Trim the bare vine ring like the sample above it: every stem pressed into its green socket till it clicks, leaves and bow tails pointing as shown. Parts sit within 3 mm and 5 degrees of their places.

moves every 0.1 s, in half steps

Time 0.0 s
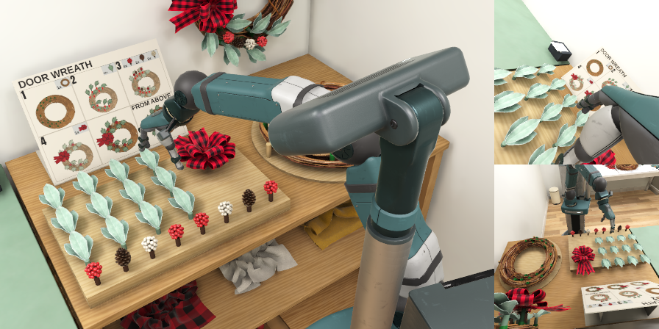C540 R447689488500600499422500563096t515488623i521606624m504606625e541625418

hold
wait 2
Re499492502
hold
R500502500e499484502
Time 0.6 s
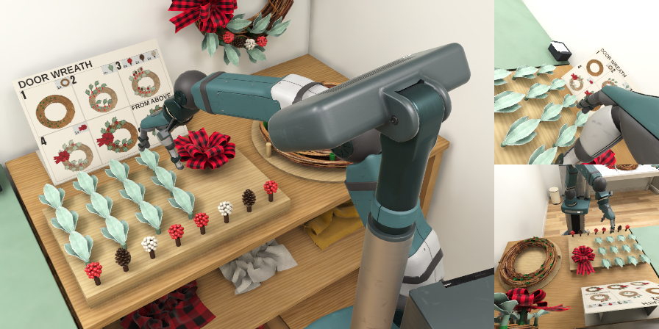C540 R447689488500600499422500563096t515488623i521606624m504606625e541624418

Re498480503
Re496476502
Re496476502
Re495474504
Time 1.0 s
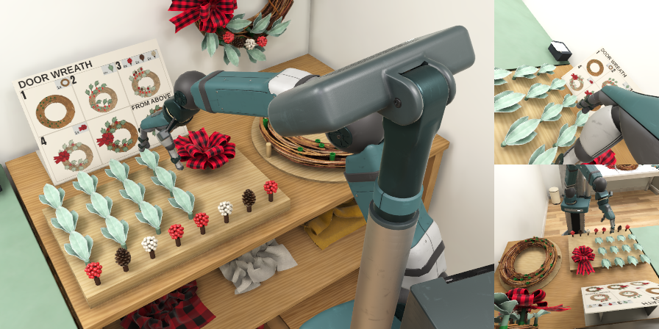C540 R447689488500600499422500563096t515488623i521606624m504606625e540619419

Re495472504
Re494468505
Re494466505
Re493466507
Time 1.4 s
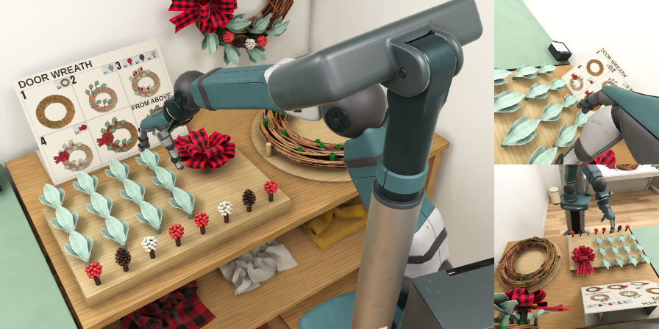C540 R447689488500600499422500563096t515488623i521606624m504606625e539612420

Re493466507
Re490466507
Re490466507
Re490466507
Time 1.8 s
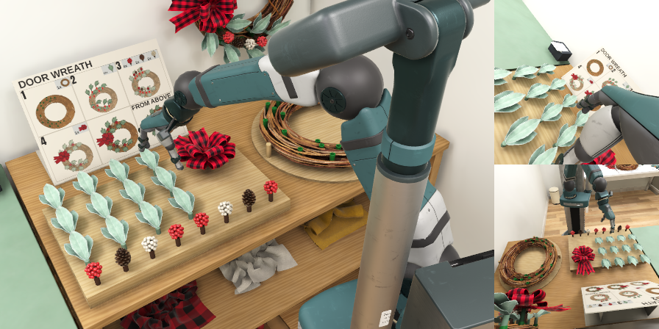C540 R447689488500600499422500563096t515488623i521606624m504606625e537605422

Re490468507
Re489470509
Re489470509
Re489470509
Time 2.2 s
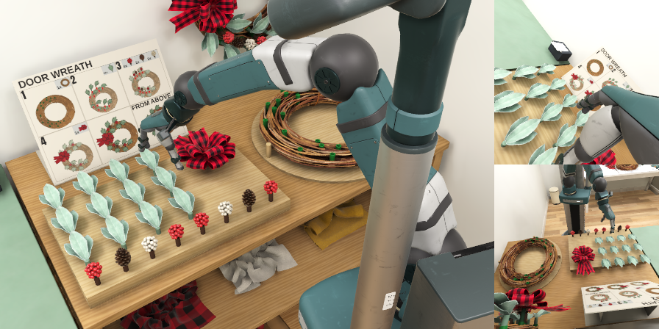C540 R447689488500600499422500563096t515488623i521606624m504606625e534598424

Re489470509
Re487470511
Re487470511
Re487472511
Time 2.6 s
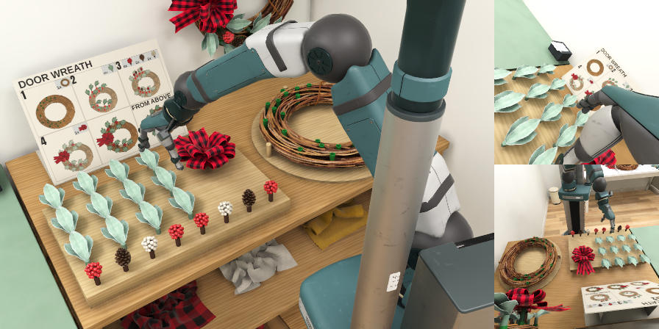C540 R447689488500600499422500563096t515488623i521606624m504606625e531591426

Re487474511
Re487474511
Re487474511
Re489478509
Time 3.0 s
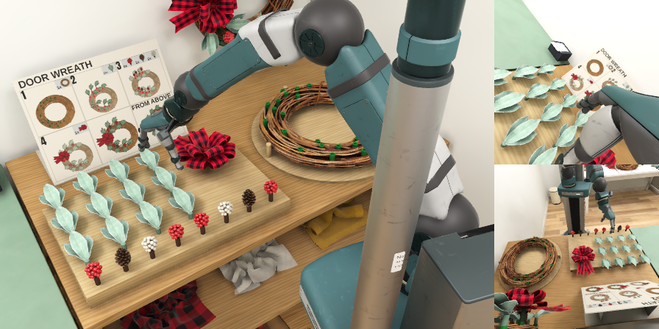C540 R447689488500600499422500563096t515488623i521606624m504606625e529586428

Re490482507
Re494486505
R500498500e495488504
Re496490502
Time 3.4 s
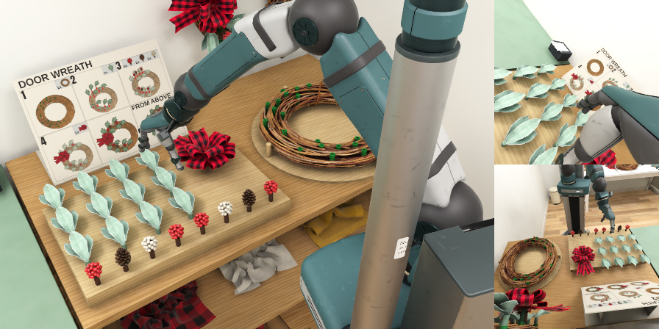C540 R447689487500600499422500563096t515488623i521606624m504606625e527583430

hold
hold
hold
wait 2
Ri499500500m500493500
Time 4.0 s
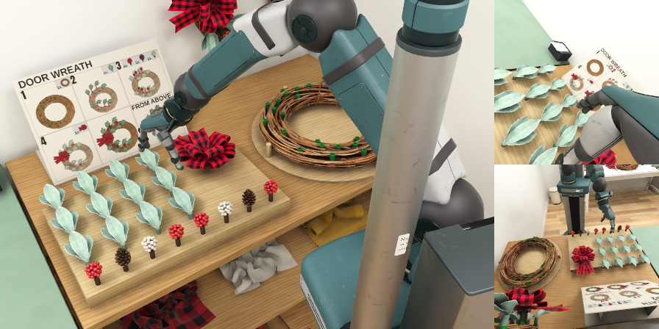C540 R447689487500600499422500563096t515488623i521606624m504606625e526582430

Ri497500500m500467494
Ri495500500m501444473
Ri495500500m502448456
Rm502471460
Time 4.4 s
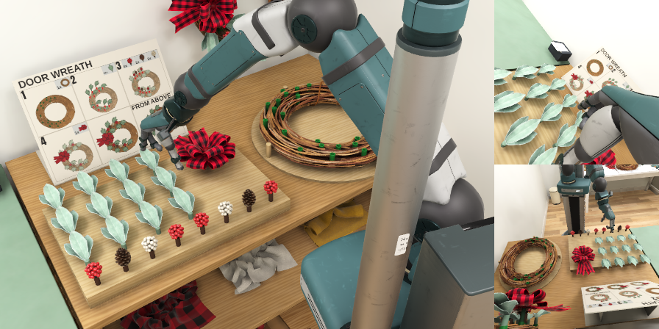C540 R447689488500600499422500563076t515488623i517605624m505552601e526582430

Rm501491477
Rm500497491
Rm500499494
hold
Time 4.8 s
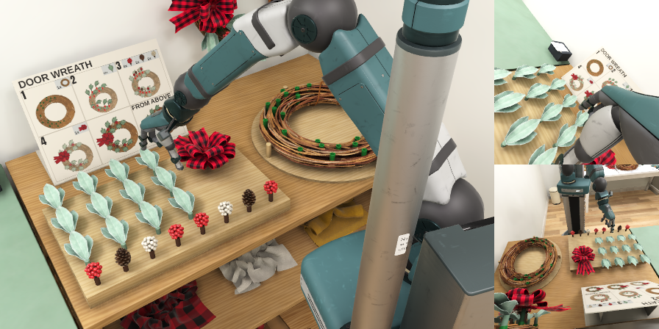C540 R447689488500600499422500563071t515488623i515605624m506543577e526582430

hold
hold
hold
R487498481500494500500t500511501i500484500
R469498458501488498500i500483498
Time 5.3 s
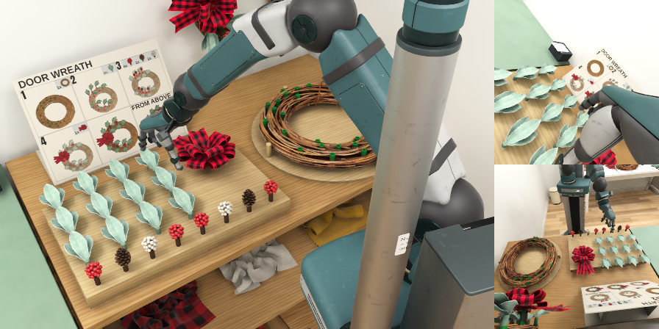C540 R446689486500600500421500561067t515490624i515602625m506543574e526582429

R453496439501484498500t500513501i500485495
R446496429501480498500t500510497i501486483
R454498437503484500500t500511491i501488486
R466498455502488501500t501513483i501490490
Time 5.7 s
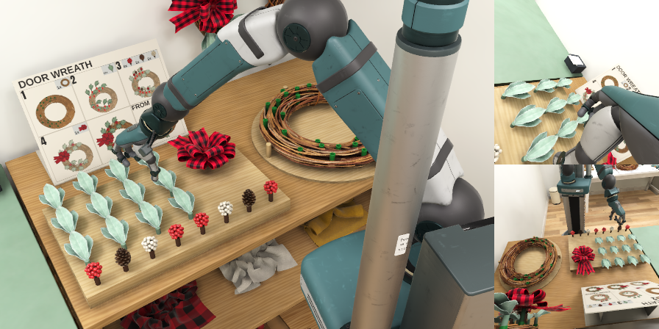C540 R436688473501600501414500551039t515506622i516578611m506543574e522582424

R480498476500494500500t501510485i501491497
R493500490t501511490i501494499
Rt500511496i500494499
R501500498t500510499i500496500
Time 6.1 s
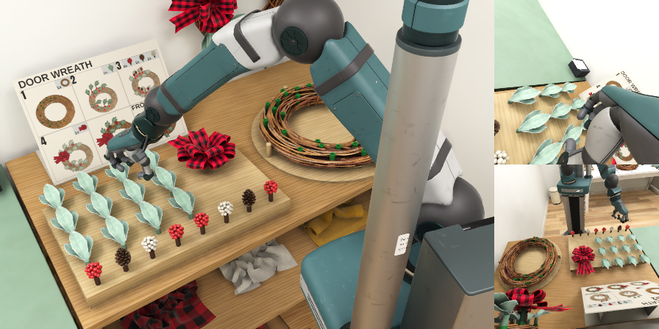C540 R433688470501600501412500548021t517520607i517570608m506543574e521583423

Rt500502499i501494498m500500499
Rt500499500i500499500m500501500
Rt501501500
R498500499498500499500m500500501
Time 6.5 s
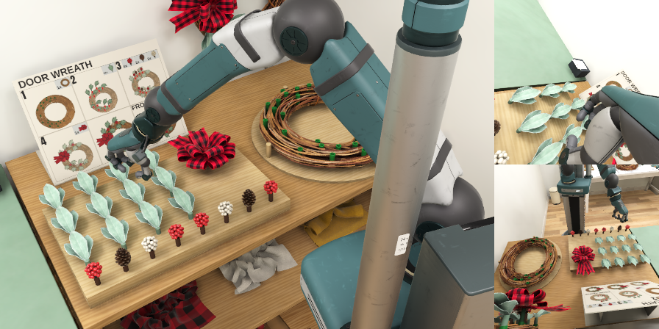C540 R433688470501600501413500548017t517524606i517567607m506544574e521583423

R495506494494498488500t500504499i501495499m500500499
R489512487488496476500t500511496i502488495m500500497
R480518480480496463500t500501500i500501500m500500501
R473524473474494451500m500500502
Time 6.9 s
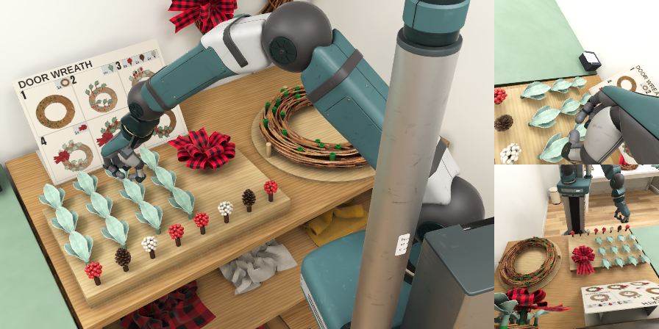C540 R431691467518598492413520546005t517532604i519560605m506544572e516588425

R472524470473492448500i499507503m500500502
R477524474477494454500
R484518478481496464500
R490510483489496475500
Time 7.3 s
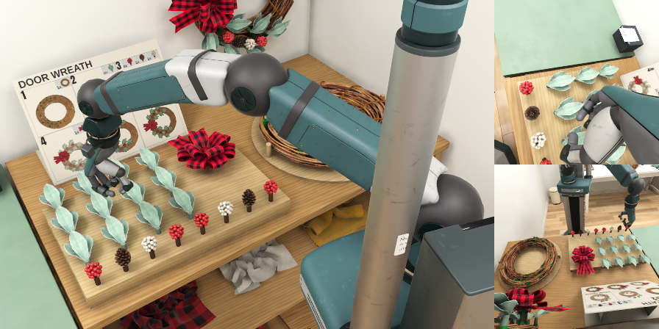C540 R427695460550584477424555535013t517527606i518567608m506543574e502610428

R496504492494498488500
R500502497498500496500
hold
hold
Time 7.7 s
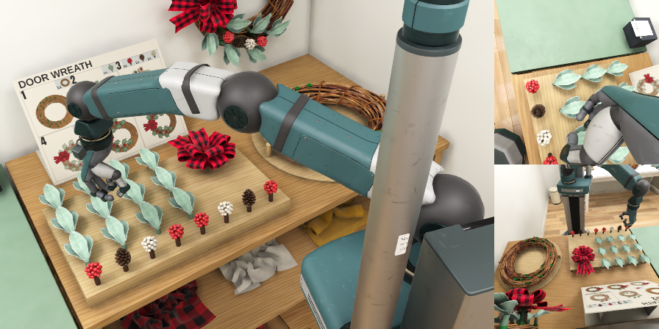C540 R427696459555580475427560533013t517527606i518567608m506543574e499616429

R502496501500508500500
R502494501500516500500
R502494501500520500500
R500496500500520500500
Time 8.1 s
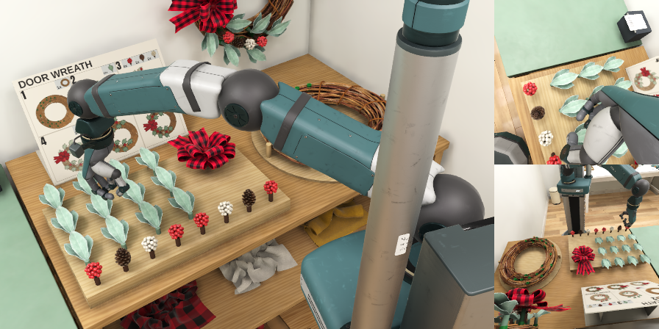C540 R427695459552580470431560540013t517527606i518567608m506543574e500615429

R500498500500518500500
R503498500500518500500
R503498500500520500500
R503498500500520500500
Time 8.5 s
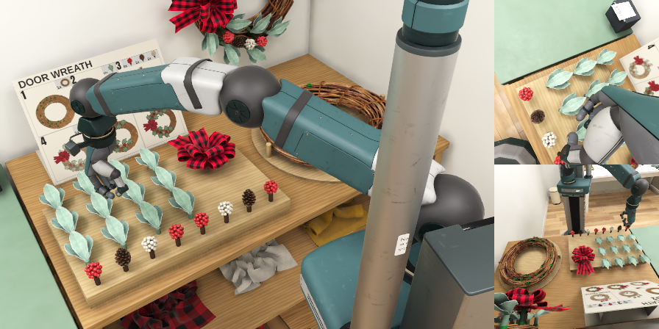C540 R427695459547580463438560550013t517527606i518567608m506543574e500614429

R502498501500520500500
R500498500500520500500
R501498498500526500500
R504498498502536501500
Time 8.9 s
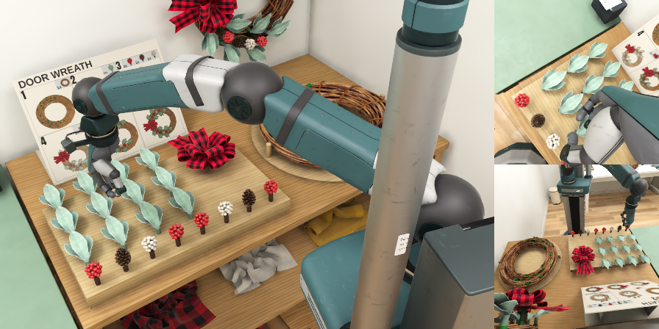C540 R427694458540580455447560559013t517527606i518567608m506543574e501612429

R507496497502556501500
R508494496500574500500
R507494493500584500500
R507494493500588500500
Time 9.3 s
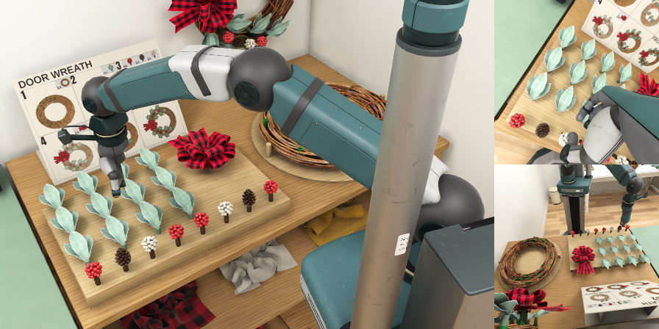C540 R427693457512580441484560578013t517527606i518567608m506543574e504605428

R509494491500586500500
R507496490500578500500
R506498492500560500500
R504498495500542500500
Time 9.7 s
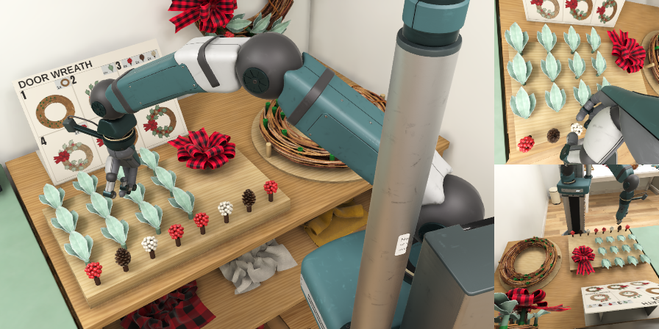C540 R428693455478580444528560575013t517527606i518567608m506543574e508598426

R501498498500520500500
hold
hold
R520504497498506499500
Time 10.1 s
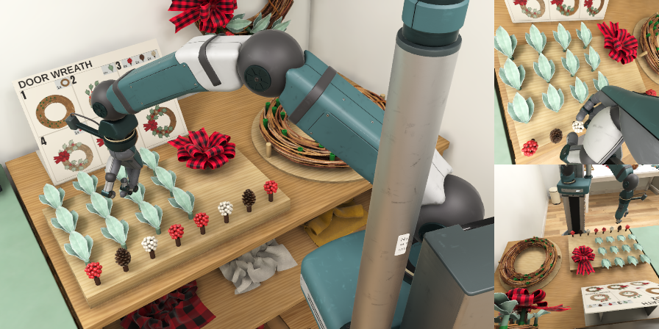C540 R427692455473580446535560572013t517527606i518567608m506543574e508597425

R542508493500514500500
R564510490500520500500
R580512489500522500500
R582512485498524499500
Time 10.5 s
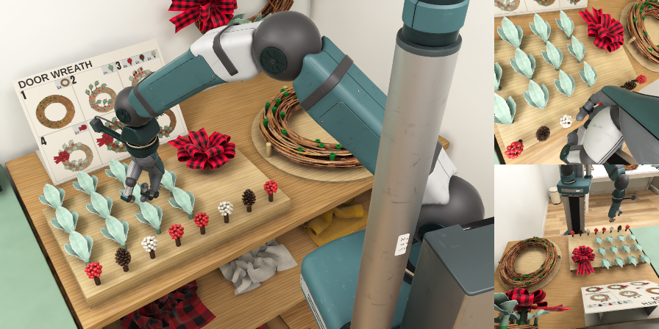C540 R440695453466580450545560566013t517527606i518567608m506543574e515588423

R577512486498524499500
R559510491498518499500
R539506494498510499500
R518504496498504499500
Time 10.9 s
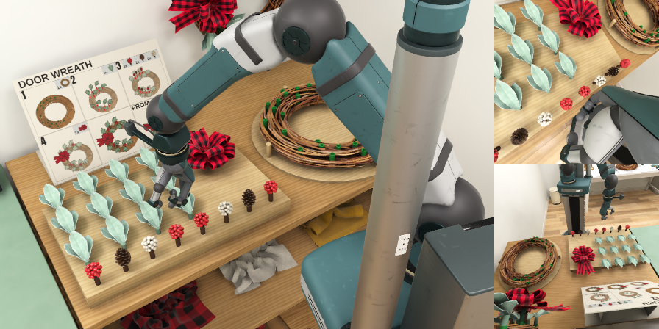C540 R453697451460580455554560559013t517527606i518567608m506543574e522581422

hold
R500500500
R500500500500500500500
hold
B500500493
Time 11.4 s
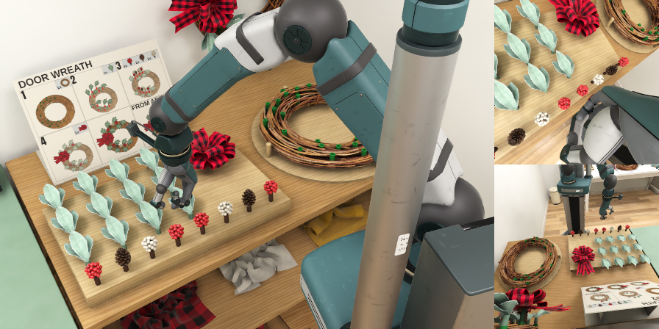C540 R454697451460580456554560559013t517527606i518567608m506543574e522581421

B500500482
R500500503 B500500468
R502500504 B500500457
B500500446
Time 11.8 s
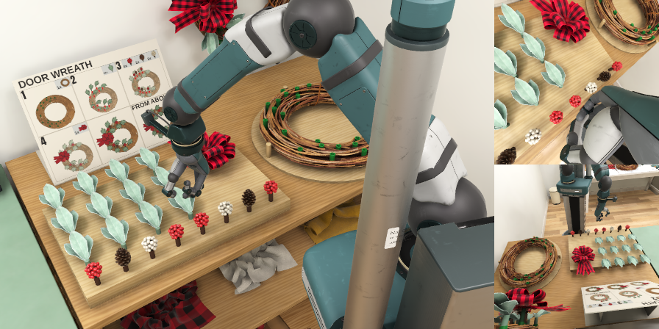C540 R460697461456580459559560554013t517527606i518567608m506543574e526581426

B500500438
R502500501500502500500 B500500431
B500500427
R502500501 B500500425
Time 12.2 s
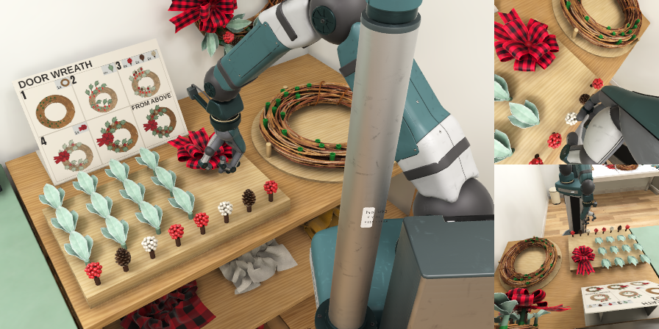C540 R480697483448580470569560540013t517527606i518567608m506543574e536581436

B500500426
B500500428
B500500432
B500500440
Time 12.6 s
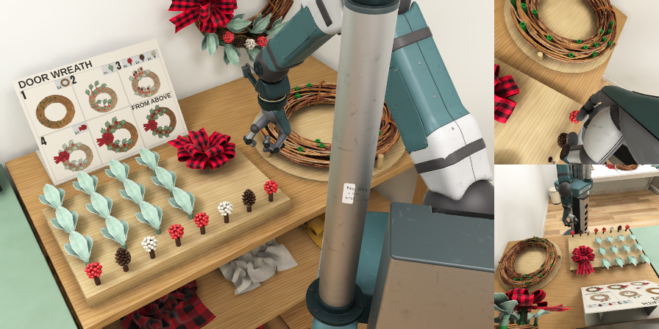C540 R505697502443580482576560524013t517527606i518567608m506543574e550581443

B500500449
R498498499 B500500459
B500500472
R498500499 B500500485
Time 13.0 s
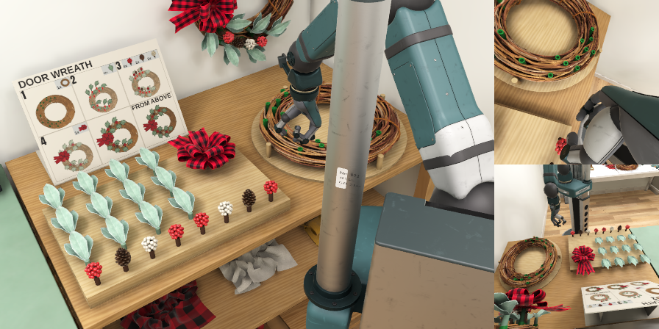C540 R520697510441580489579560515013t517527606i518567608m506543574e558581446

R497500498500498500500 B502500495
B510500500
B522500501
B534500501
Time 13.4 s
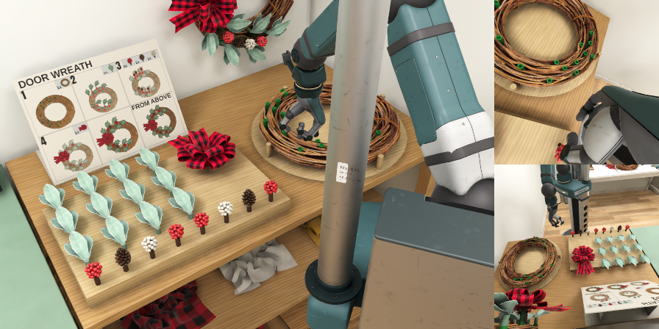C540 R523697514441580489579560514013t517527606i518567608m506543574e560581450

B544500501
B552500501
B558500501
B562500501
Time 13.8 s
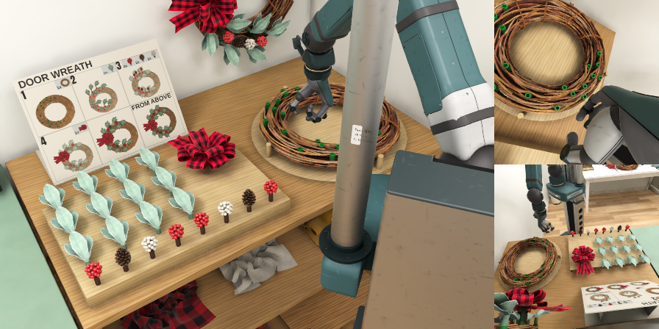C540 R530697532441580489579560514013t517527606i518567608m506543574e568581471

B564500500
B563500500
B559500501
B553500501
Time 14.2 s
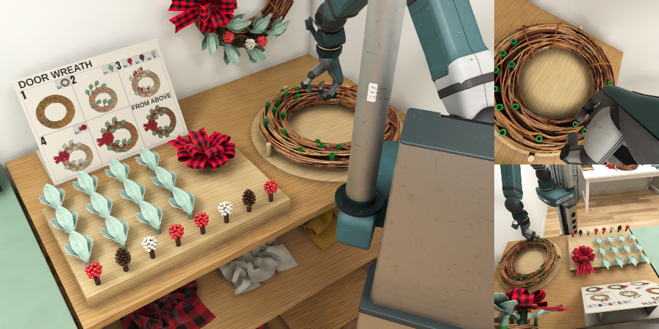C540 R541697561441580489579560514013t517527606i518567608m506543574e577581496

B545500500
B535500500
B524500500
B512500500
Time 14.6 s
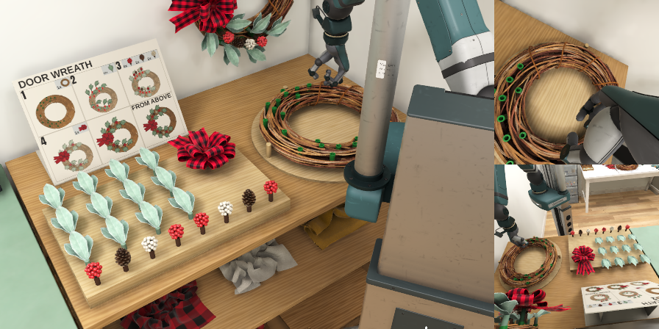C540 R546697576441580489579560514013t517527606i518567608m506543574e583581511

B503500503
B499500511
B499500522
B500500532
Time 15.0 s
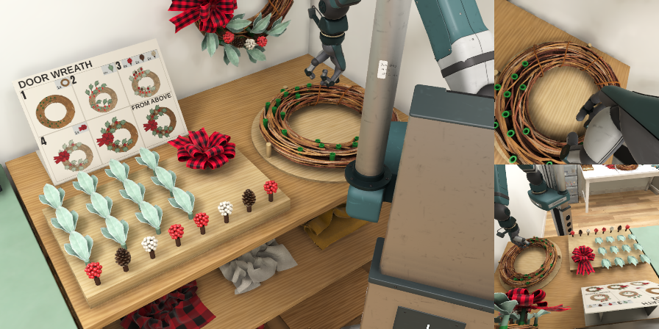C540 R542697574441580487578560517013t517527606i518567608m506543574e581581511

R498500499 B500500541
R498500499 B500500549
B500500557
R498500499 B500500564
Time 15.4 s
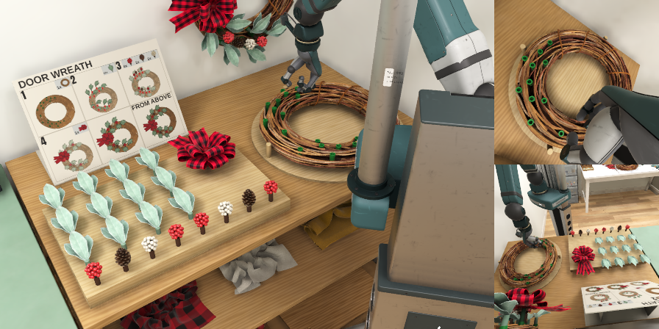C540 R527697566443580480576560526013t517527606i518567608m506543574e571581508

B500500569
B500500573
B500500577
B500500579
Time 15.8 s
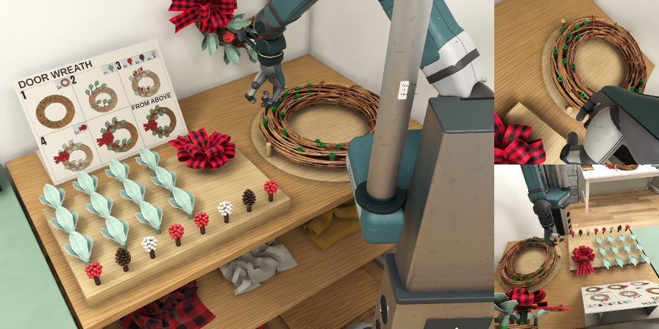C540 R502697547449580468568560542013t517527606i518567608m506543574e558581500

B500500580
B500500578
B500500577
B500500574
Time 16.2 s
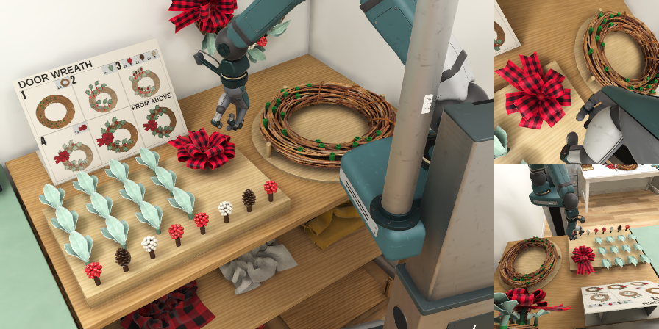C540 R479697517459580456554560559013t517527606i518567608m506543574e547581488

B500500569
B500500563
B500500557
B500500549
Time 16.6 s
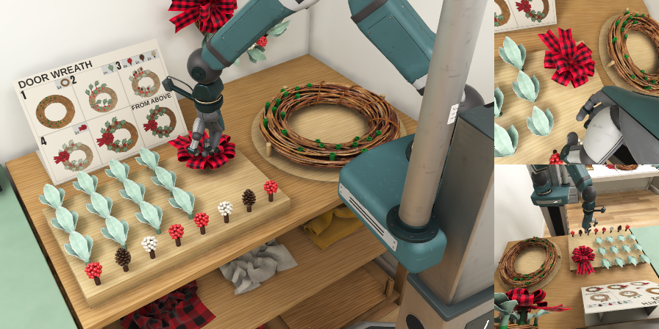C540 R467697492469580449542560568013t517527606i518567608m506543574e540581476

B500500540
R500500503 B500500531
B500500521
B500500511
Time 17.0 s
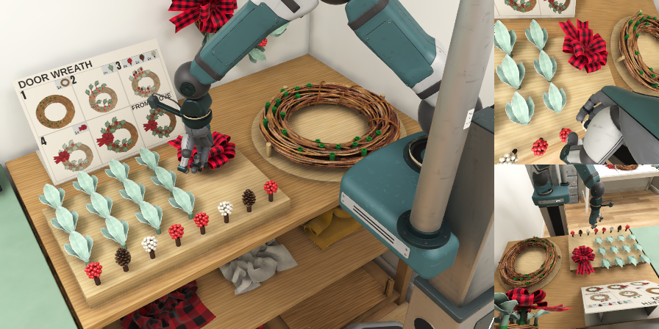C540 R463697478474580446535560572013t517527606i518567608m506543574e537581470

R500500503
hold
hold
hold
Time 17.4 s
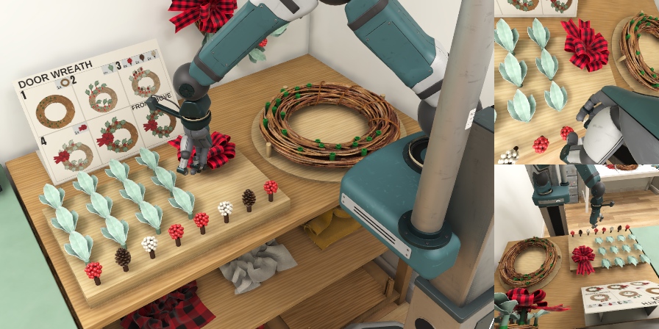C540 R463697478475580446534560572013t517527606i518567608m506543574e537581470

R501526506
R505550511
R503558510500502500500
R501550506
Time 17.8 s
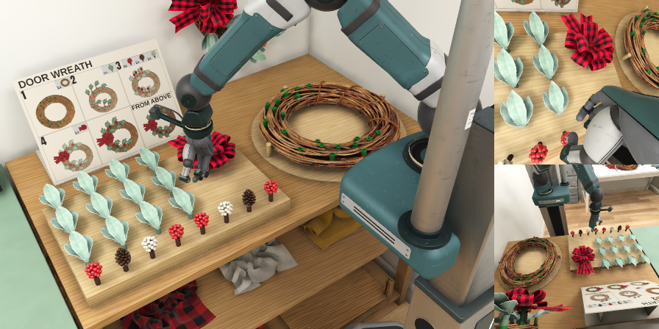C540 R463706479474580446535560572013t517527606i518567608m506543574e533585472

R500528503
R502508501
hold
hold
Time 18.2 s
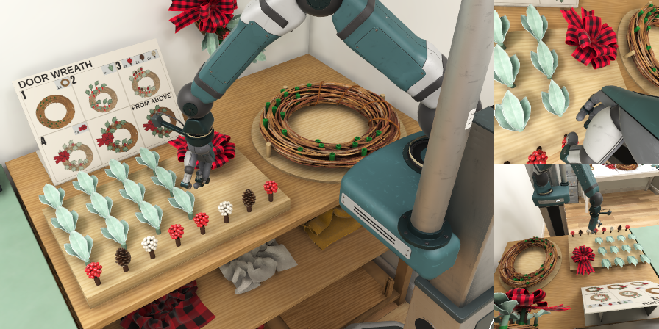C540 R464710480474580446535560572013t517527606i518567608m506543574e531587472

Rt501502505
Rt501515504
Rt501516504
Rt500512503
